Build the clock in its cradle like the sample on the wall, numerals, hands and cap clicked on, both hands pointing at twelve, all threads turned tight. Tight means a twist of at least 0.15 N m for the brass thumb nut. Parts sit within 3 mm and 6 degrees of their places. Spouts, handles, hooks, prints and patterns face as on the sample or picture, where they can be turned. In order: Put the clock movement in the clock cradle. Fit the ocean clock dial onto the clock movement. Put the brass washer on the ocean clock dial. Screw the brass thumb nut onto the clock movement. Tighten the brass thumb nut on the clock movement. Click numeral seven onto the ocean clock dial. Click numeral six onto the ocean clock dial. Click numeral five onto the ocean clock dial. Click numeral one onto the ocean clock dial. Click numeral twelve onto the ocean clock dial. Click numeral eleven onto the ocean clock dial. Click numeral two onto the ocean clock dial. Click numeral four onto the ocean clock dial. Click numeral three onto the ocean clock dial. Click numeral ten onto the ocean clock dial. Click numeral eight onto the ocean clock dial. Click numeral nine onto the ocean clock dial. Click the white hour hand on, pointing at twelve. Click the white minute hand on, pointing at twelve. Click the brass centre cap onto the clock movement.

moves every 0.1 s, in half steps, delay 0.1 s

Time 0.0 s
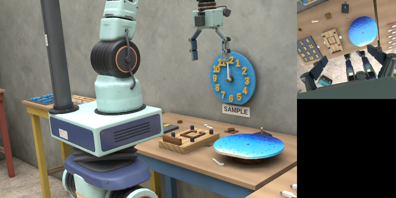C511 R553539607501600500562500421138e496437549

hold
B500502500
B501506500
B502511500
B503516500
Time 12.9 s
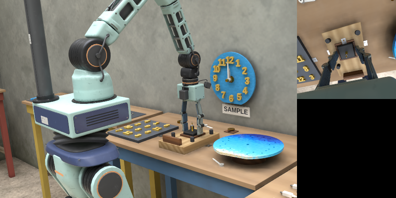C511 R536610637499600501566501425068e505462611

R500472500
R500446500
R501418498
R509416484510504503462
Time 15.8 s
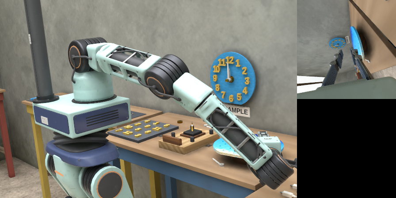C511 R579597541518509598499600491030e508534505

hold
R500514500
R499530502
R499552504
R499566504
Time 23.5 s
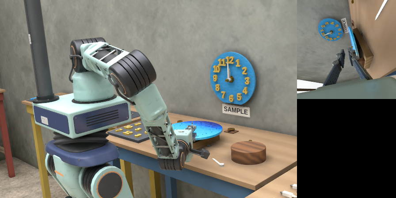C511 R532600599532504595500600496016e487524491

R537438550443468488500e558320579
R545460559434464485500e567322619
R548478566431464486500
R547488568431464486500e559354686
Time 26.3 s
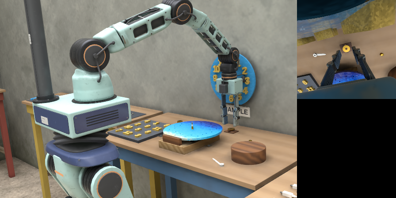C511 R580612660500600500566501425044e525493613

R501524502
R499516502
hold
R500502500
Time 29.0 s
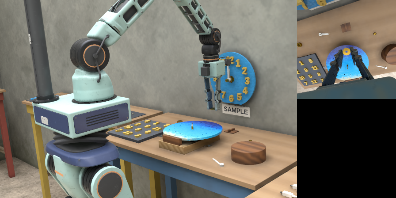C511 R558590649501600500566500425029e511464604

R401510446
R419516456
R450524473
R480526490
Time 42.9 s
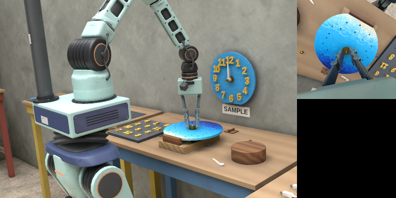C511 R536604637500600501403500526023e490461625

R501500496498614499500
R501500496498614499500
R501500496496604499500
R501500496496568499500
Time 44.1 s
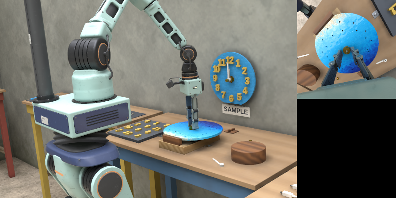C511 R537604637501600500475500597035e482466636

R498500499499454502500
R500502500500412500500
R500500500500392500500
R498500499499390502500
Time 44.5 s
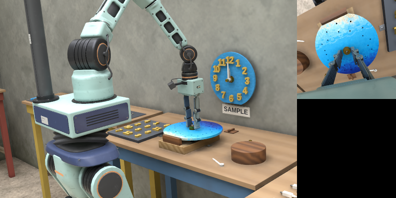C511 R537604637501600500436501577035e484464633

R500500500499388502500
R500500500500388500500
R500500500500390500500e532486461
R500500500499390502500
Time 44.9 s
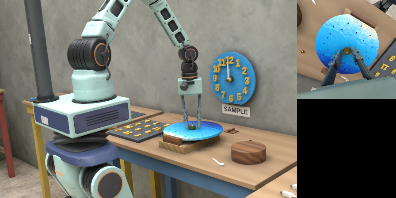C511 R537604637501600500400501503035e490461626

R502500501501388502500
R500500500501390502500
R498500499500392500500
R498500499500390500500
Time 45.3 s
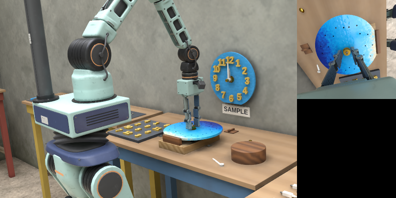C511 R537604637501600500431500427035e496459618

R500500500499392502500
R502500501499388502500
R500500500500390500500
R498500499502392501500
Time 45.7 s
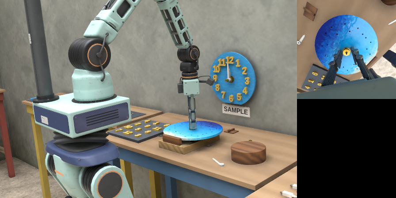C511 R537604637501600499508499400035e501459612

R498500499499392502500
R500500500499392502500
R500500500500388500500
R500500500500390500500
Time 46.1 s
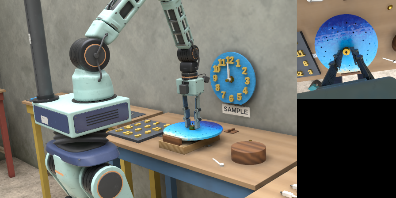C511 R537604637501600500580499440035e506459605

R500500500499392502500
R502500501499392502500
R500500500502390501500
R498500499502392501500e527514458
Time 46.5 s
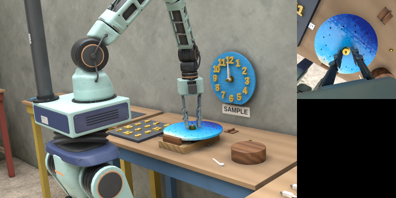C511 R537604637501600500598499518035e511461598

R500500500500392500500
R502500501500392500500
R500500500500390500500
R500500500500390500500
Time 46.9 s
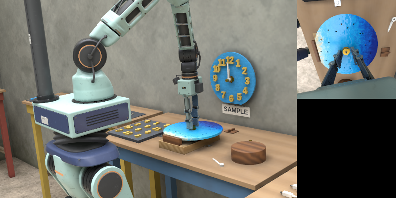C511 R537604637501600500553500585035e517464589

R498500499499388502500
R500500500500400500500
R500500500502436501500
hold
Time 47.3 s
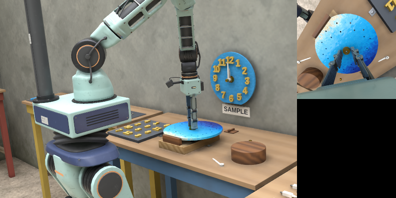C511 R537604637501600500478500598035e522468582

R500502500500498500500
hold
R500500500500500500484
hold
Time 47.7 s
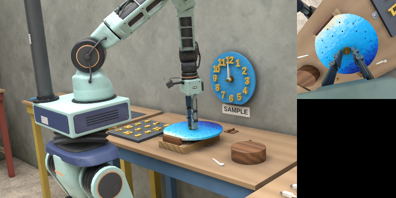C511 R537604637501600500475500597035e522469581

hold
hold
hold
R500500500500500500494
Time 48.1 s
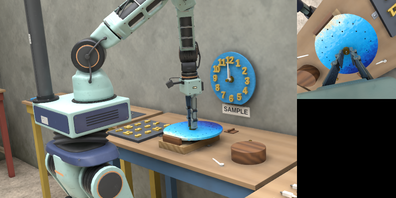C511 R537604637501600500474500597024e522469581

R500500500500508500500
R501500498500548500500
R501500498500588500500e486486521
R501500498500606500500
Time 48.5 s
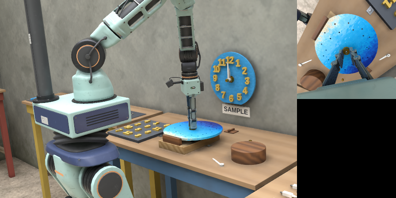C511 R537604637501600500499500600023e521468583

R501500498500608500500
R501500498498610499500
R499500498498612499500
R499500498498610499500
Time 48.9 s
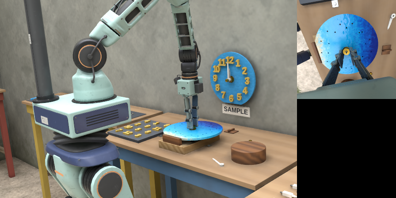C511 R537604637500600500573500568023e517464589

R499502498498610499500
R498502499498610499500
R500502500498610499500
R500502500498610499500
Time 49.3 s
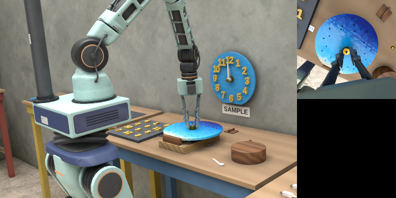C511 R536604637501600500600499492023e511461597

R500502500500612500500
R500502500500612500500
R500502500498608499500
R500502500498610499500
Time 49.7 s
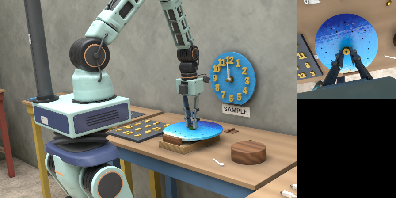C511 R536604637500600500560500420023e506459605

R500502500498610499500
R500502500498610499500
R500502500498610499500e480502527
R502502499499612498500
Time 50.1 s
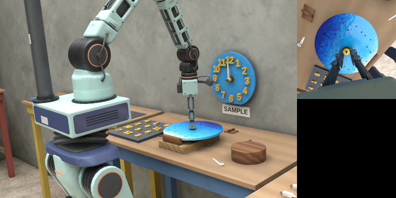C511 R536604637500600500480500402023e500459612

R502502499499608498500
R502502499498610499500
R502502499498610499500
R502502499499610498500
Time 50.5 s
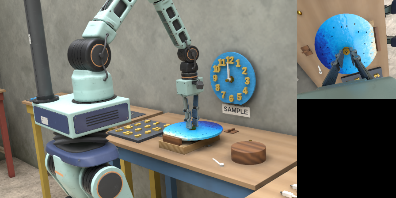C511 R536604637500600500414500449023e496459618

R502502499499610498500
R503502497498610499500
R503502497499610498500
R503502497499610498500
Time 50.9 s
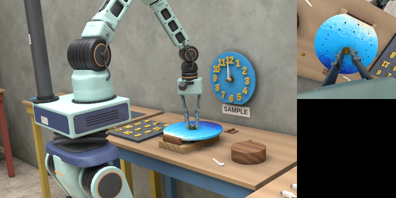C511 R536604637500600501405500530023e490461626

R503500497498608499500
R503500497498612499500
R503502497499602498500
R503500497499562498500
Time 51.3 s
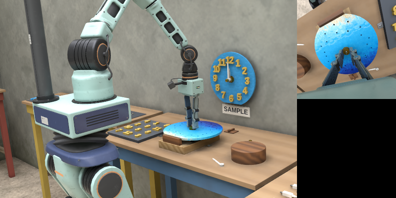C511 R537604637500600501458499591023e484464633

R503500497498522499500
hold
hold
R502500499499498498511
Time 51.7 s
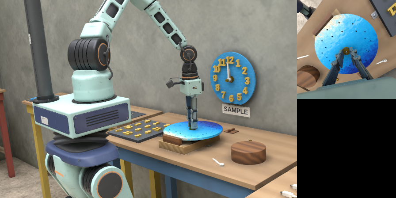C511 R537604637500600501476499597023e482466636

hold
R499502498
hold
R498500499499492502500
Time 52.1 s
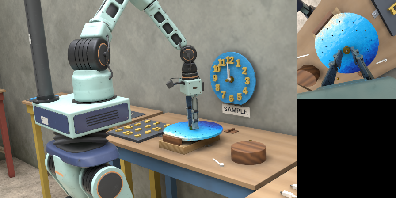C511 R537604637501600500475500597035e482466636

R498500499499454502500
R500500500500412500500
R500500500500392500500e531480465
R500500500500388500500
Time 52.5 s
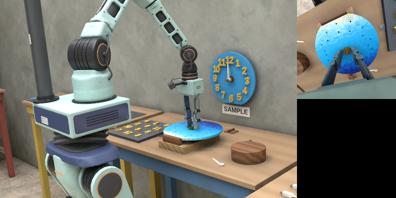C511 R537604637501600500435500576035e484464633

R500500500500392500500
R498500499499390502500
R500500500499390502500
R502500501500392500500
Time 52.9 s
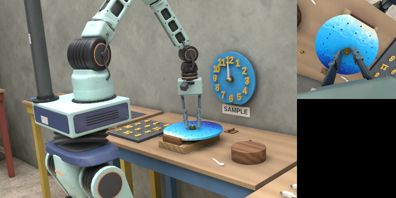C511 R537604637500600500400500503035e490461626

R500500500500392500500
R498500499499390502500
R500500500499390502500
R500500500501392502500
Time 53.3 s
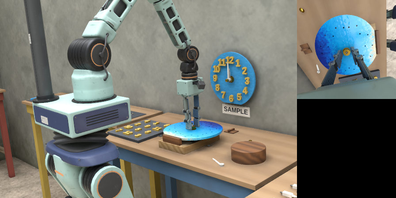C511 R537605637501600499431500428035e496459619

R500500500501390502500
R500500500500390500500
R499500502500390500500e525500464
R498500501499392502500
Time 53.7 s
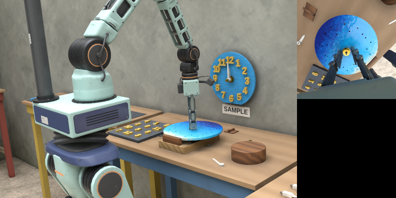C511 R537604637501600500508500400035e501459612

R501500498499392502500
R500500500502390501500
R500500500502390501500
R500500500500392500500
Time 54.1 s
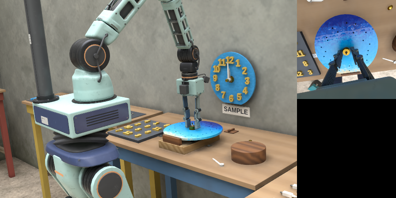C511 R537604637501600500573499431035e506459604

R500500500500390500500
R500500500499390502500
R500500500499390502500
R500500500500390500500
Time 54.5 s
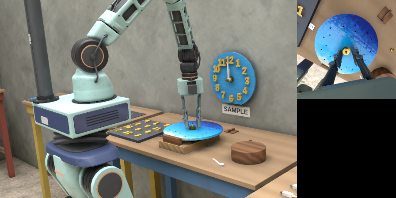C511 R537604637500600500598500517035e512461597

R500500500500390500500
R498500499500390500500
R500502500502390501500
R500500500501392502500
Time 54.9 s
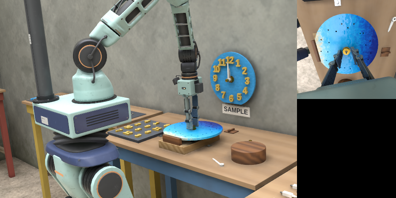C511 R537604637501600500553500585035e517464590

R500500500500388500500
R502500501500398500500e523522465
R500500500500436500500
R500500500
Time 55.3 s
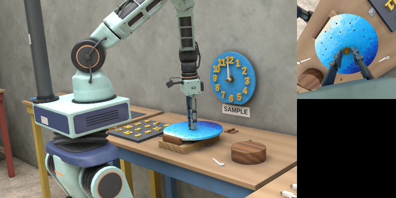C511 R537604637501600500479501598035e522469582

R498500501500498500500
hold
R500500500500500500484
hold
